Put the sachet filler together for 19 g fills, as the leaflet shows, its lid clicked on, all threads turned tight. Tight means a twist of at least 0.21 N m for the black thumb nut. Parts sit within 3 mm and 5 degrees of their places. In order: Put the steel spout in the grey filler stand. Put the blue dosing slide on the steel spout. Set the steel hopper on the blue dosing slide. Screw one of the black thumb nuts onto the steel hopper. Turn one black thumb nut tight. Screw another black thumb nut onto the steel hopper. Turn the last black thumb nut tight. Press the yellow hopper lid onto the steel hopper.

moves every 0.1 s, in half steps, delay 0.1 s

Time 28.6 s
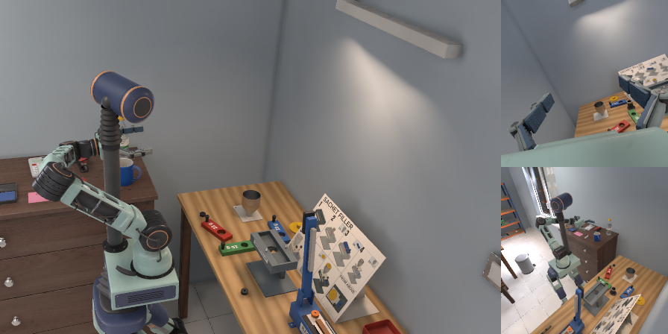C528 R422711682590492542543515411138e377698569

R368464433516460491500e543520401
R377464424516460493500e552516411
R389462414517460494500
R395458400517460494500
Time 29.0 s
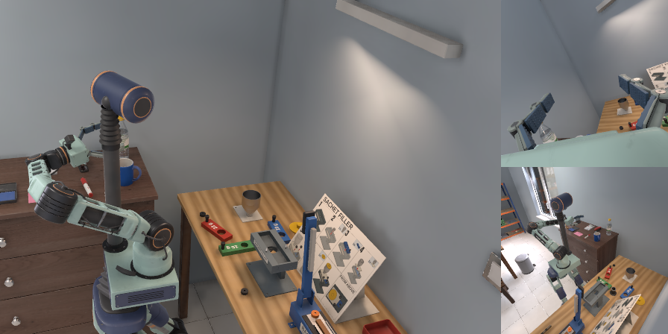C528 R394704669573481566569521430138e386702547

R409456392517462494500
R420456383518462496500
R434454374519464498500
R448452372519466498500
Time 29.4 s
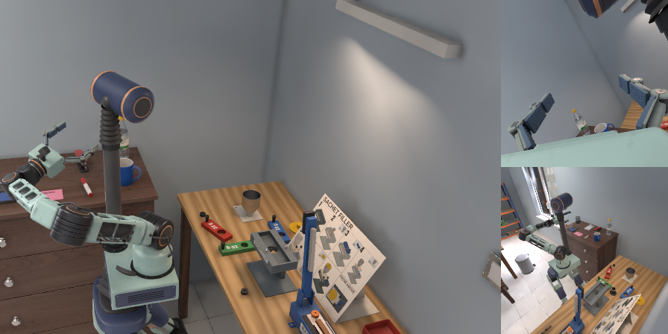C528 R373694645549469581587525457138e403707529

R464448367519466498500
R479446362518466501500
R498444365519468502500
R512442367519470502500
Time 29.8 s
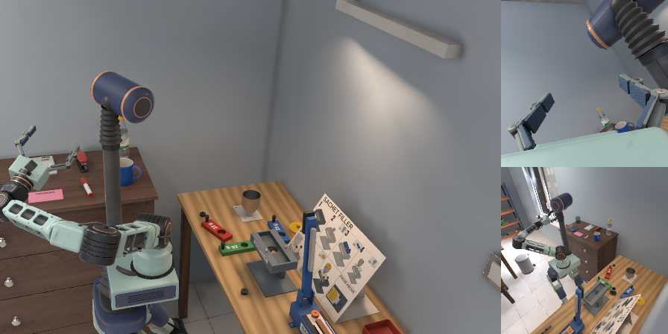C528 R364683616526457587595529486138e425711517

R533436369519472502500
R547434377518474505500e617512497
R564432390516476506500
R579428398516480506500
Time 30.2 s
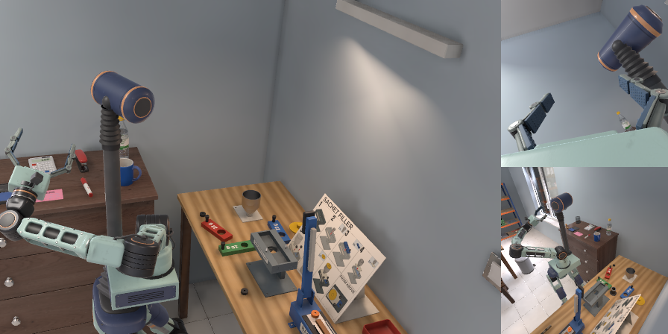C528 R370669587507447584594531511138e451714514

R595426415514484507500
R604426433512488508500
R616424456512494508500
R624422474510498507500
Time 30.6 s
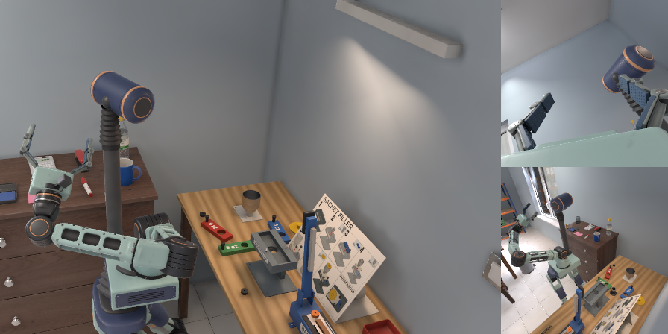C528 R390653567498439579590533528138e476717519

R627424499506502504500
R624428522503508503500e574500552
R621430544500514500500
R619434562497518497496
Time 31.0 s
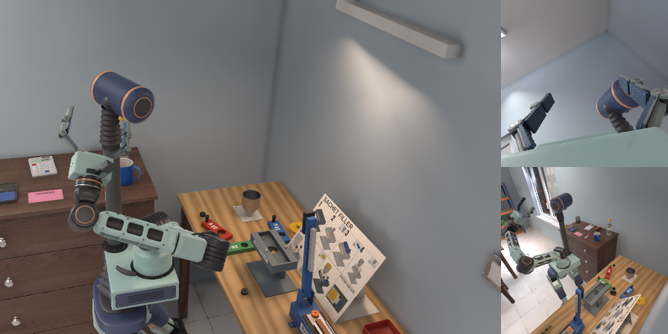C528 R417637566500436577589534529138e496718530

R612442581495522494500
R600448593493526490492e535494543
R590456606492532486500e526488539
R586462617487536482496e520486535
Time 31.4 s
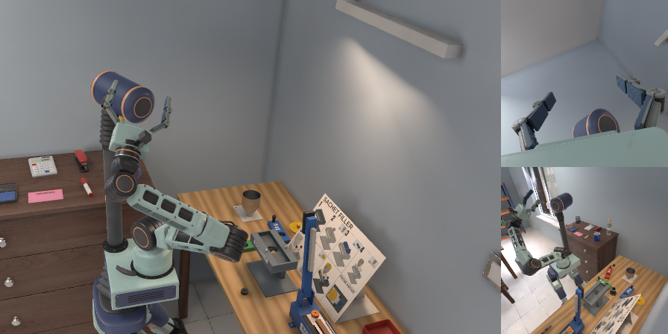C528 R442624583508439579594530514130e507717541

R579470625485538476500e516486530
R571478628485538472496e510486526
R565486633483540468500e506484524
R562494637479542463495e500480520
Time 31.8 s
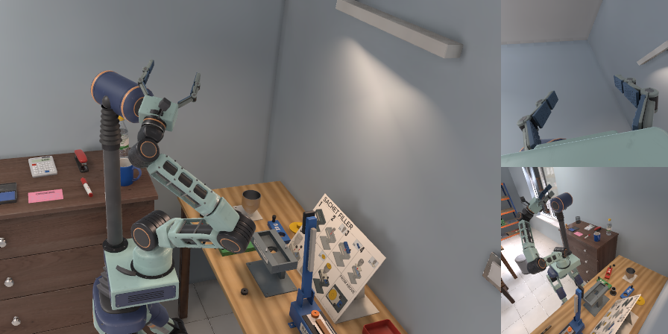C528 R460617609520446582598513485122e511714549

R558504636476544458500e497478517
R557512635477544455495e496478515
R555522635475544450500e495478513
R555532635471542447494e492476510
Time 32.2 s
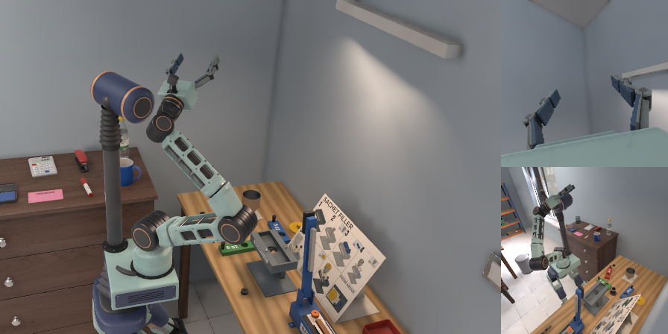C528 R474617639530452582587479456113e511710553

R555542631470540443500e490480507
R558552627466540439494e489480505
R558566618465536437500e490484502
R560578613461532434494e489486501
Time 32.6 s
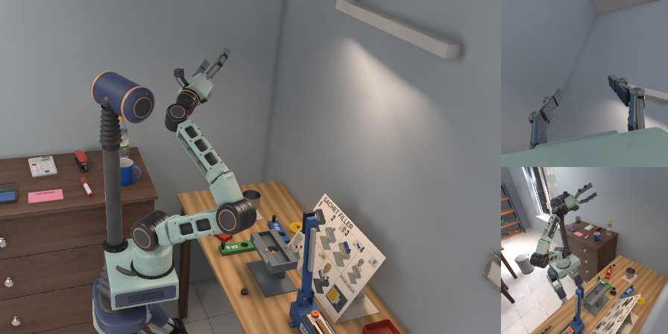C528 R486626668536457583552436444102e510705556

R562590603459528435500e489490494
R561600591458524436493e487492491
R562612577456518437500e484494483
R561620562454510442493e478492475
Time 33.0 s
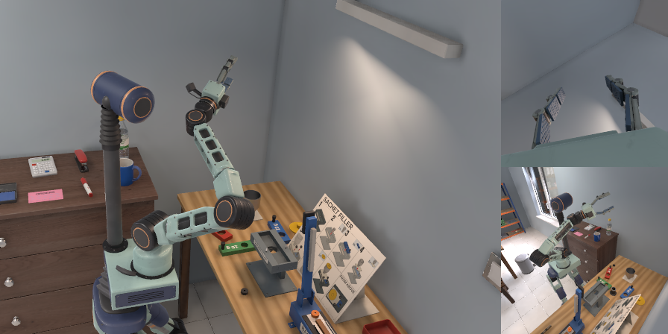C528 R500646692535465587501407462090e508703556

R560630545452506447500
R558638531452502452493
R554642508449496460500
R550640488447492469491
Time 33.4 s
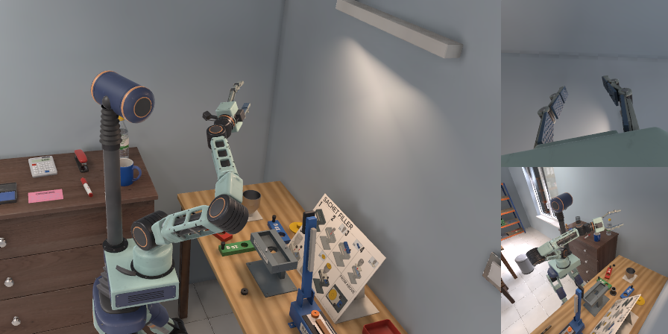C528 R512674702528483595461408496078e503701550

R544640467446492478500
R539636451445492490492
R532624435444496503500
R524608427447500513500
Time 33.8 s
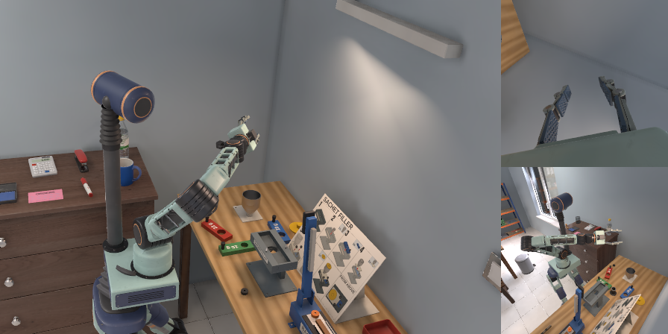C528 R523705695521517596445421527064e477685546

R519592426450510525500
R512578431452518535500
R508572446456530542500
R512572459459542550500
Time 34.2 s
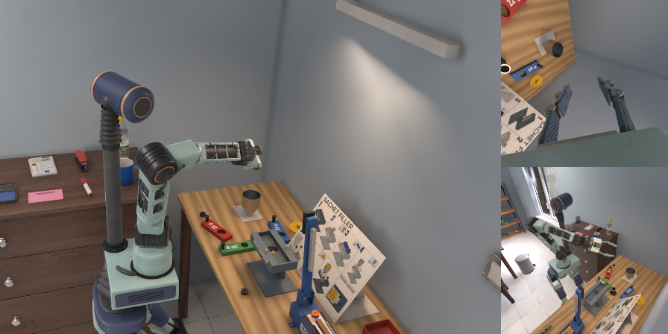C528 R527725679520554582461428557064e450669563

R516578482468550554500
R523588498473556556500
R535608508479564560500
R542622514485568559500
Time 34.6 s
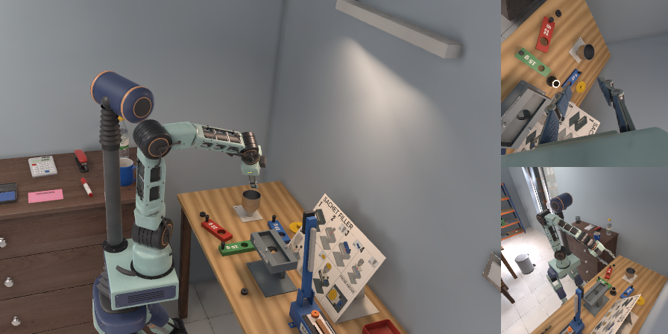C528 R530742673518580557515441579064e447663587

R545634512493568558500
R548642509498570558500e583546653
R550644504504570557500
R547638501508570556500
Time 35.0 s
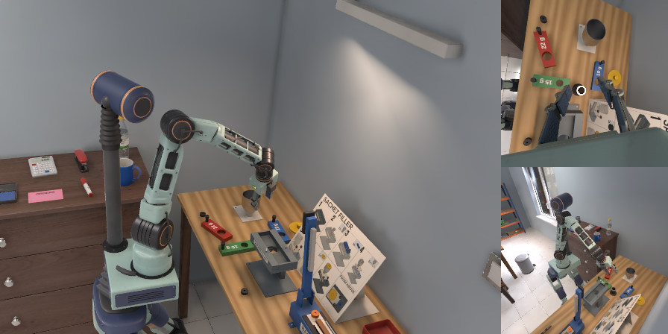C528 R540771675504589545574467558064e462668620

R540618495511562548500
R531592495510550537500
R515552495507530521500
R506516499502510505500
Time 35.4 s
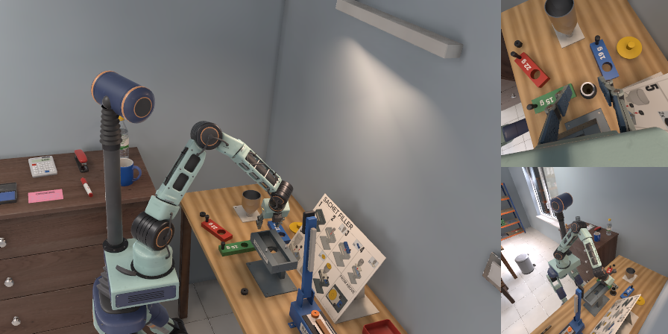C528 R549797674494585552599498515064e483683637

hold
R498498501499500498500
hold
hold
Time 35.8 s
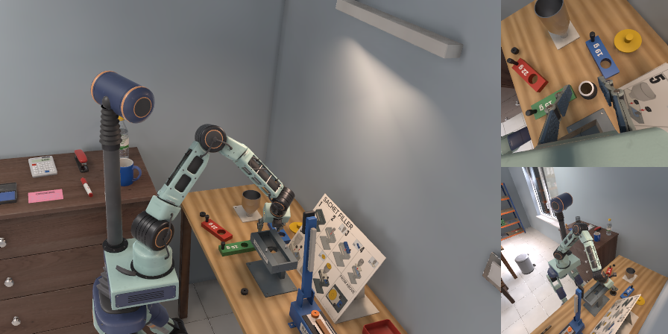C528 R549799674494585553599500511064e485684637

hold
R499518503
R500534504500500500494
R500538504
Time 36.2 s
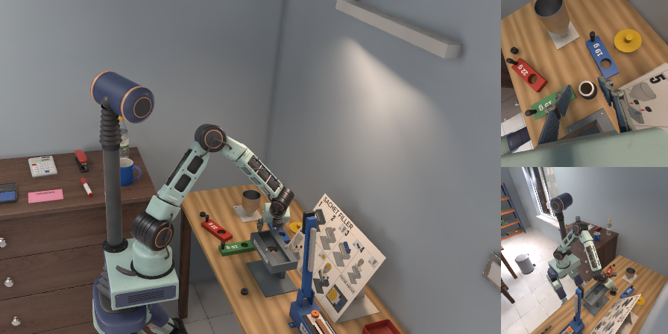C528 R549800674494585553599500511064e485685637

R499530503
R499516503e503510512
R498506501
hold
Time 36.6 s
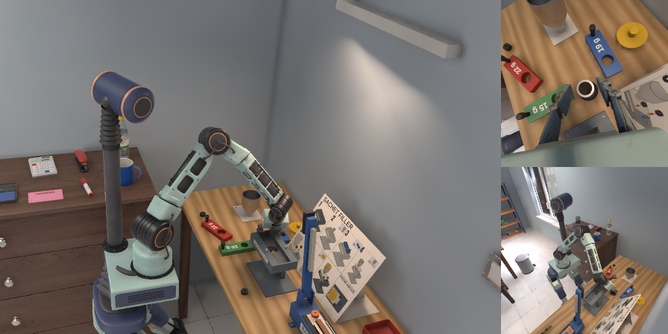C528 R549807675494585553599500511058e488688640

hold
R502500499500500500470
hold
R500500500
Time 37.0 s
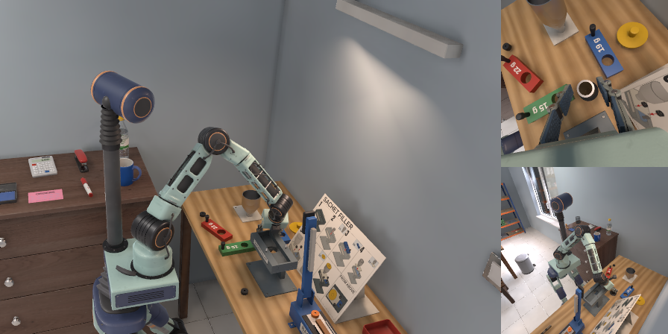C528 R549807675494585553599500511055e488688640

hold
hold
hold
hold
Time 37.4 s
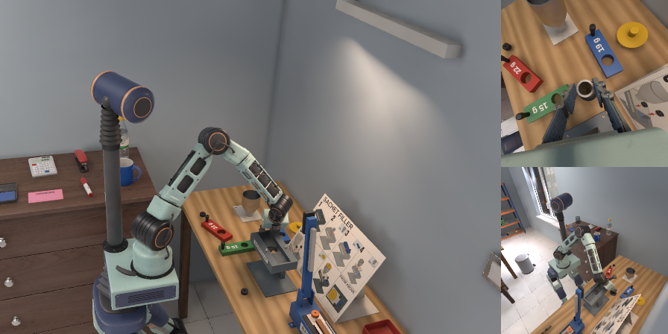C528 R549807675494585553599500511038e488688640

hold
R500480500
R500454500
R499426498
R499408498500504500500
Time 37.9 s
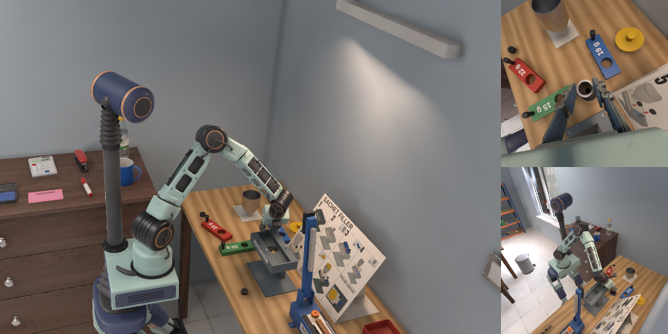C528 R549800675494585553599500511038e486686638

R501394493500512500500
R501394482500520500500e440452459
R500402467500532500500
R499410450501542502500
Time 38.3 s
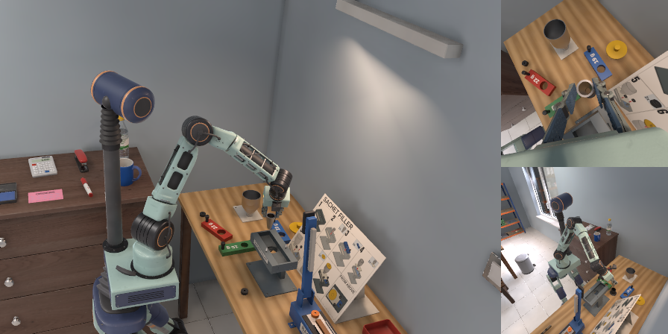C528 R549777672501585553600499498038e474675630

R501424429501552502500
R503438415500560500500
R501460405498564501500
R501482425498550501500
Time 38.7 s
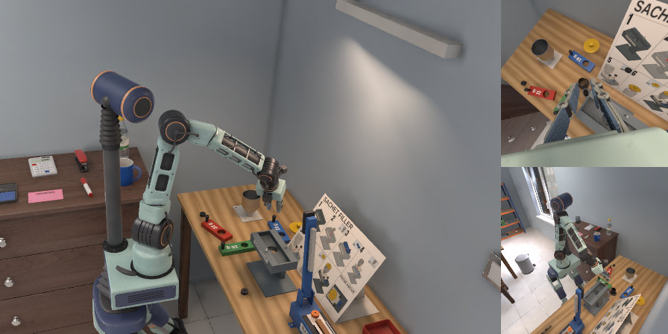C528 R549762656523585548591500458028e457665611

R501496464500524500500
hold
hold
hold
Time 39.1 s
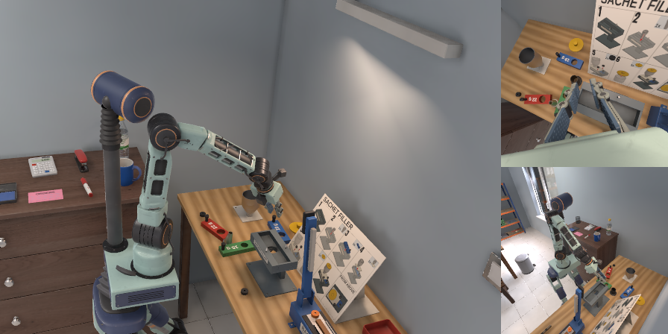C528 R549761649530585544583500444028e452663596

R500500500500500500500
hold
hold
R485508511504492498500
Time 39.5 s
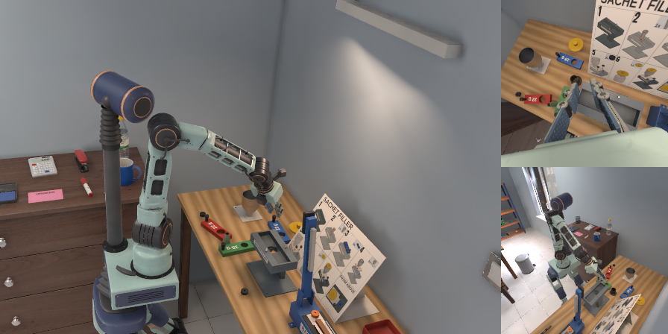C528 R549761649530585544583500444028e452663597

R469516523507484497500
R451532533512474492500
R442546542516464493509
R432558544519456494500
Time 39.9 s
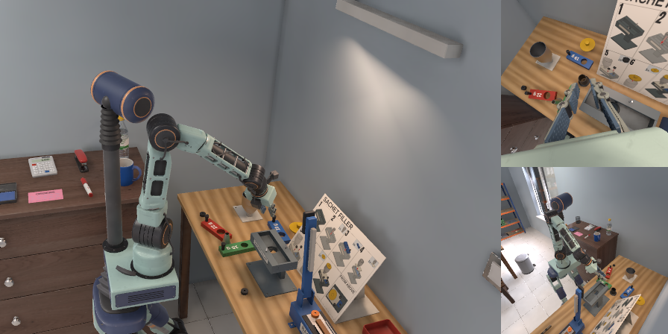C528 R541766654526580554590500457028e451663596

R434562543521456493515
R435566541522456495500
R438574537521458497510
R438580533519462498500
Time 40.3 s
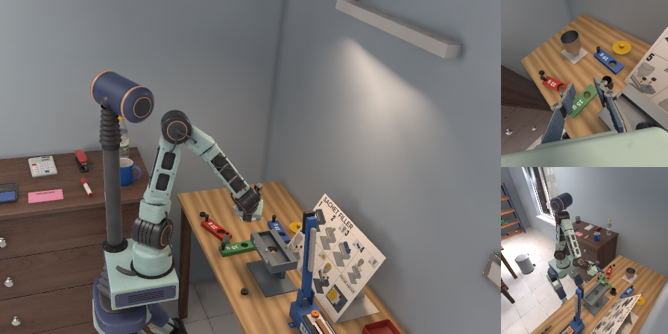C528 R526780664508570571599500488047e459665613

R438584528519464498500
R443584519515470500500e590576587
R449586514512476501500
R459572507508482503500
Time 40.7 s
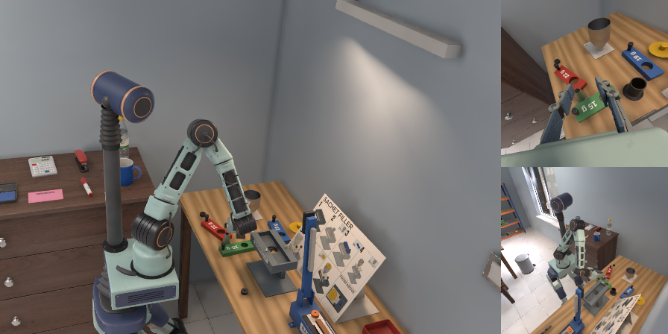C528 R514798669490560579599500512052e478679634

R472552502505488502500
R487528500
hold
hold
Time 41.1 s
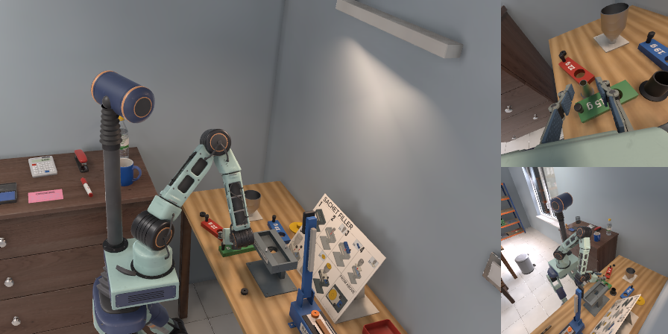C528 R509808670484557581598500519052e489690642

R500500500
hold
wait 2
R497510508
R496520515500500500496
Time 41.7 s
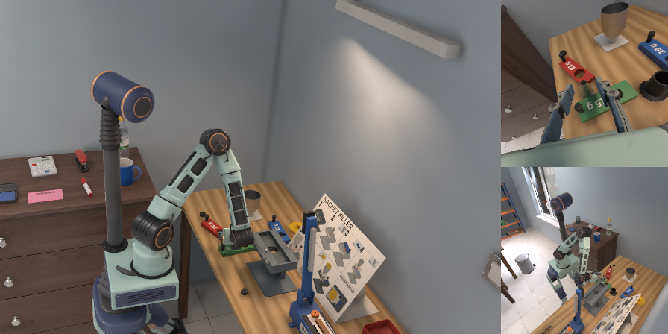C528 R509808670484557580598500519052e489690642

R493526519
R493526519500500500492
R494524516
R495518513
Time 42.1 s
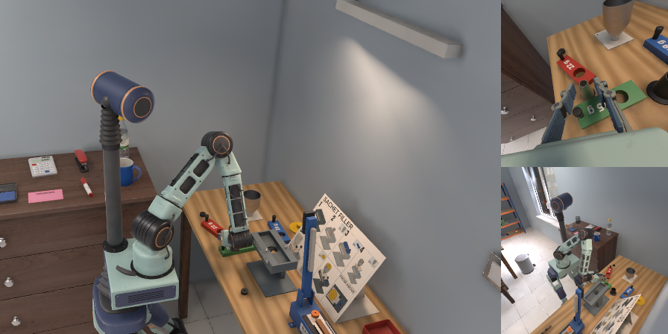C528 R507814674484557580598500519044e490694645

R497510508
hold
hold
R500500500500500500469
hold
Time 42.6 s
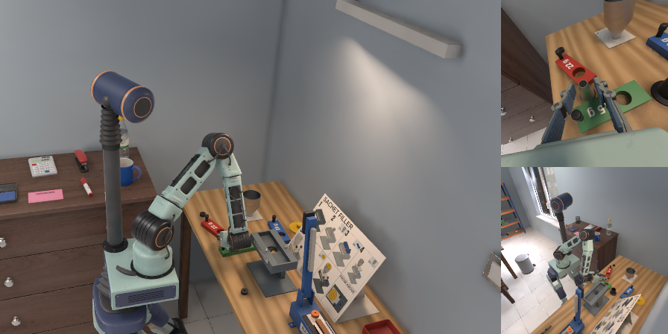C528 R507815676484557580598500519044e491696647

hold
hold
hold
hold
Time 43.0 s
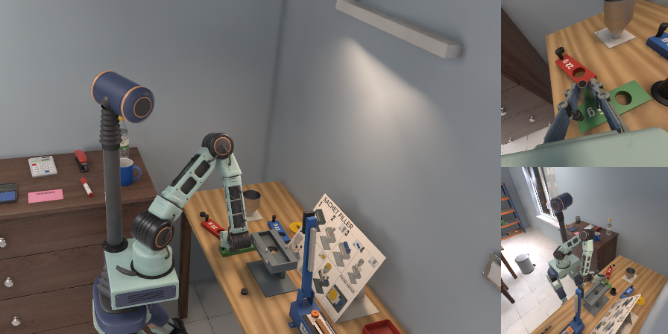C528 R507816676484557580598500519028e491696647

hold
hold
R500482500e486488498
R499462503499498498500e469466490
R493446508489494496500e436436476
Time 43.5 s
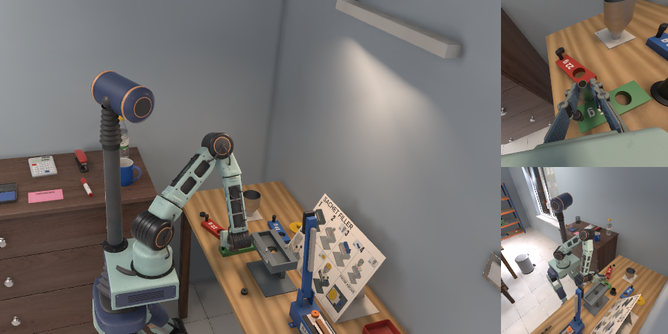C528 R507814676484557580598500519027e490695647

R487438515478490495500e404416462
R480446524466486493500e386418457
R481460535459482488500e391438464
R484474542458480484500e409462478
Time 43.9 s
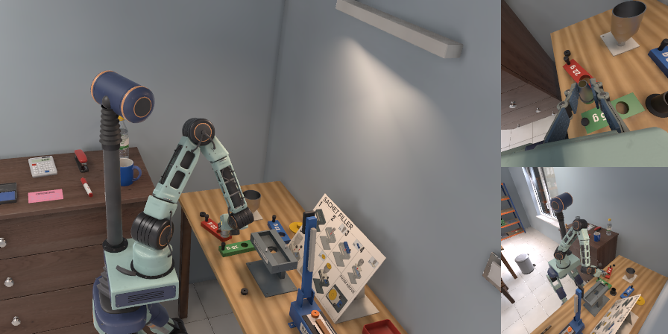C528 R504802679481570569596500527027e471679640

R486482546457480482500e421480496
R488490545459482481500
R488496547459482481500
R491502548460480479500
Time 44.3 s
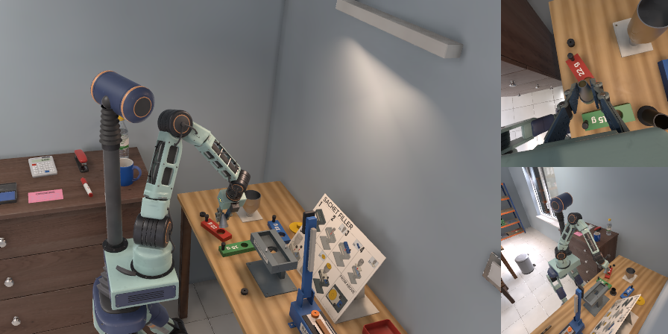C528 R501798688482590539591500541027e453674639

R491506548461480476500
R493510547462480474500e431556571
R494514549461480472500
R496520548461480472500
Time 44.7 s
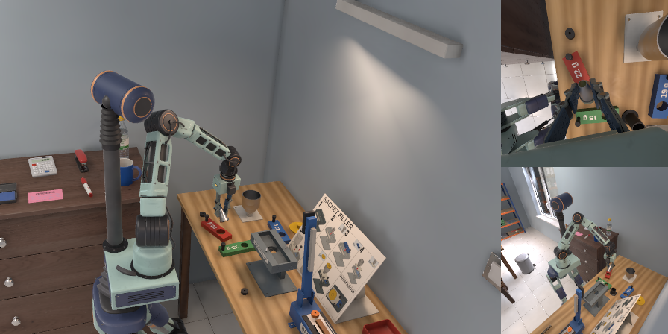C528 R500799699496600508584499555027e440683652

R501522546463480471500
R505528546466480469500
R507532545468480468500
R513540543470480468500
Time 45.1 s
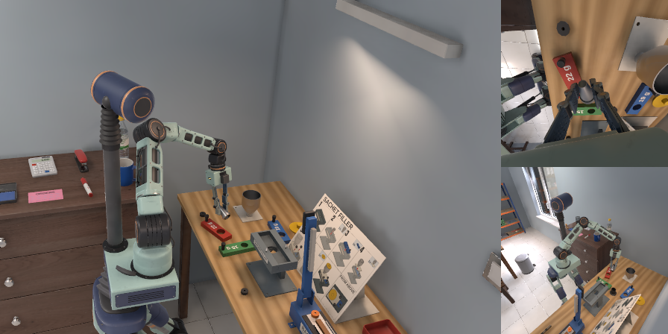C528 R500803710519596479574500567027e428702668

R519544537473482469500
R521544528479486474500
R521538517487490482500
R514522507494494492500
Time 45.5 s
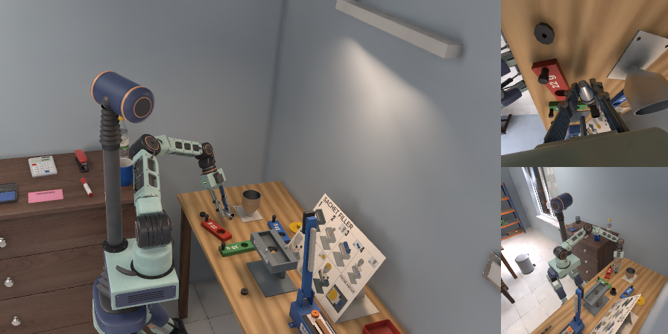C528 R504812718543583464565500576027e423723678

R505506502
hold
hold
hold
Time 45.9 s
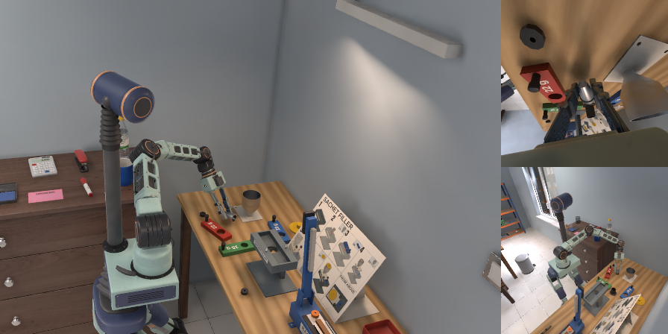C528 R506814719547580463563500578027e423728679

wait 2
R500512500
R500522500
R502526499
R502520499
